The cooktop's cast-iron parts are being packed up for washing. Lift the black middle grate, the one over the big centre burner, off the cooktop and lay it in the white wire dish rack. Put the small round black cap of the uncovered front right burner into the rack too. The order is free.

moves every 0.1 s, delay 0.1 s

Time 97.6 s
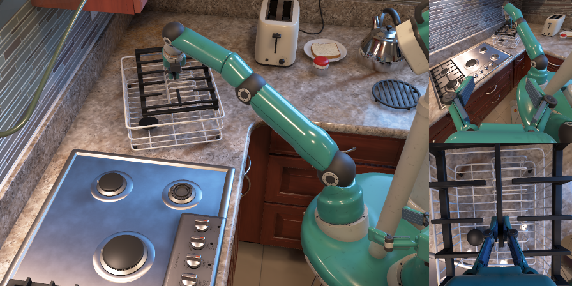C542 R465743603492591542598500518008e527713542 L585691404440535572580515558096e676675407

R502501500500500501500
R502508500
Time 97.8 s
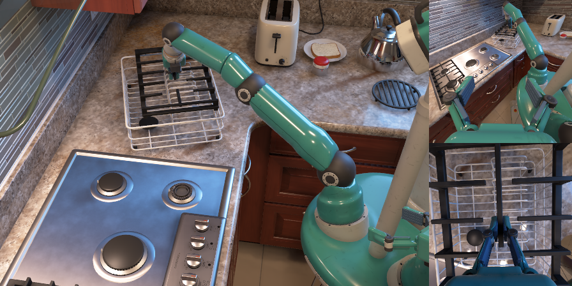C542 R465743603492591542598500518008e528712542 L585691403440535572580515558096e676675407

R502511499500500500500
R503512498
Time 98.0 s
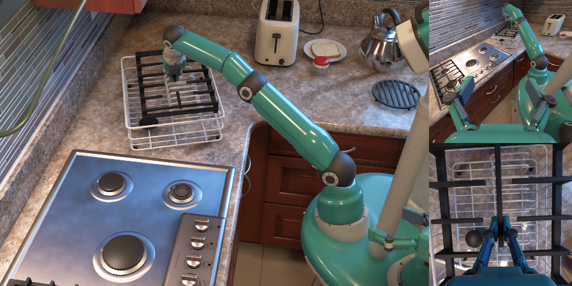C542 R465748604492591541598500518008e529710542 L585691404440535572580515558096e676675407

R503510498
R502506499
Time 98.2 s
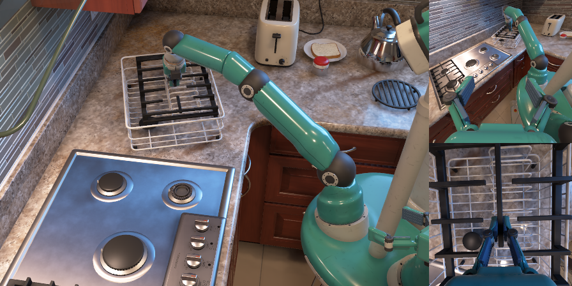C542 R465753604493591541598500518008e531708542 L585691404440535572580515558096e676675407

R502502500
R501500500
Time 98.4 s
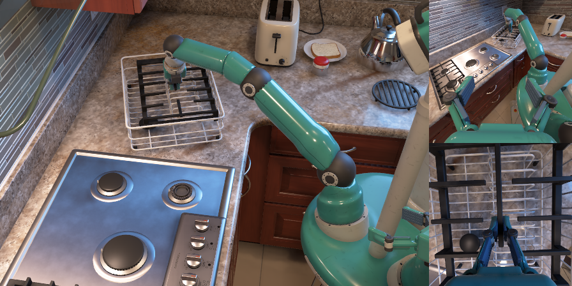C542 R465756604492591541598500518008e531708542 L585691404440535572580515558096e676675407

R502499500
R501497500
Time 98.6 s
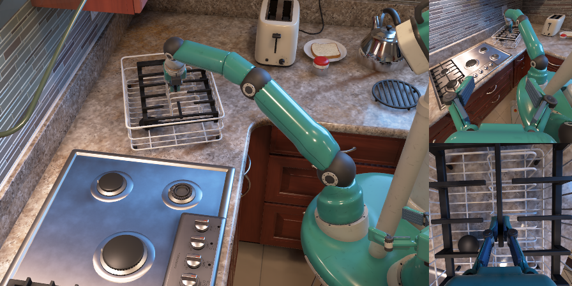C542 R465757605493591541598500518008e531709542 L585691404440535572580515558096e676675407

hold
hold
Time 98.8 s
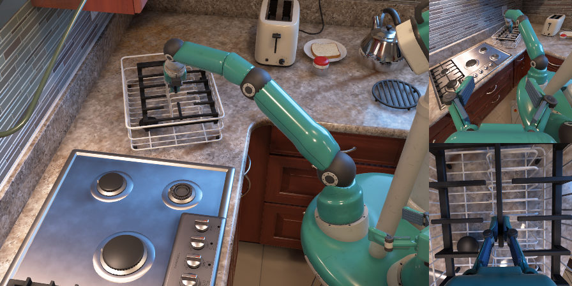C542 R465758605492591541598500518008e531709542 L585691403440535572580515559096e676675407

R502492499501500500515
R501497500500500500500
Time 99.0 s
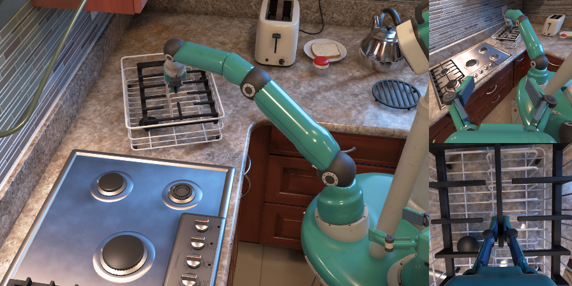C542 R465758605493591541598500518008e531709542 L585691403440535572580515559096e676675407

R501496500
R502500497
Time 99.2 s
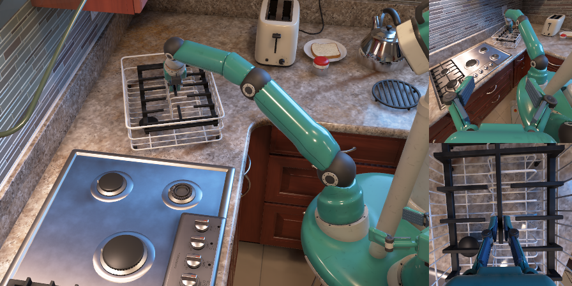C542 R465757605492591541598501518016e531709542 L585691403440535572580515559096e676675407

R501496496
R502488493
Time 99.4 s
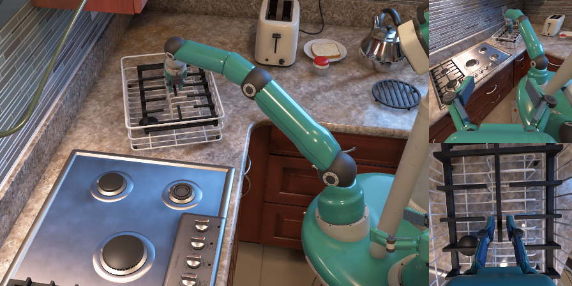C542 R466757605492591541598500518023e530709542 L585691403440535572580515559096e676675407

R505477489
R509471485500500500540
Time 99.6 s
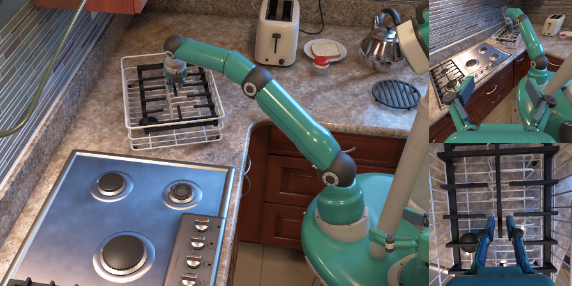C542 R466752602492591541598500518023e532706541 L585691403440535572580515559096e676675407

R518471482500500500540
R526472479499500500540
